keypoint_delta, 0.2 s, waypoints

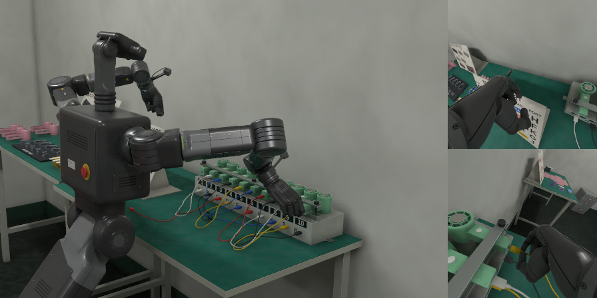R 243 678 1785, 27 94 21, 62 0 -79, 0, tips 17 38 104, 19 55 108, 7 44 65, -10 41 58, -21 41 52. L -249 455 2319, 27 96 -11, -4 -10 -99, 13, tips 17 -27 107, 17 -67 108, 7 -43 74, -10 -40 66, -22 -40 59. Base. Camera 776, 0 25 97, 100 -1 0

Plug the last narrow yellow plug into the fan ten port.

R501499502502499500502499500t504518489i505480485m500501499r500501499l500500500 L500500500499500495500501504t500500500i500500500m500500500r500500500l500500500 B500500500
